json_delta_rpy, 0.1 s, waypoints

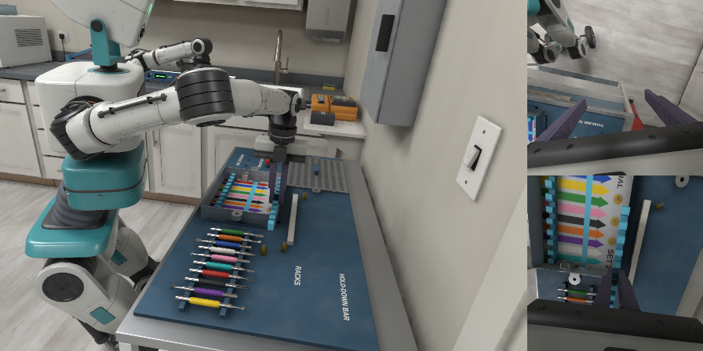R 490 -195 93, 0 -1 -100, 94 -35 0, 13. L 330 400 160, 0 0 -100, 0 100 0, 128. Base. Camera 246 -973 533, 23 88 -42, 97 -22 7

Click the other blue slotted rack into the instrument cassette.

{"right": {"position": {"x": -28.5, "y": 96.7, "z": -0.2}, "rotation": {"roll": 0.8, "pitch": -0.2, "yaw": 0.6}, "grip": 0.00}, "left": {"position": {"x": -0.5, "y": 0.1, "z": -0.3}}, "base": {"forward": 0.5, "left": 0.1, "turn_left": 0.0}}
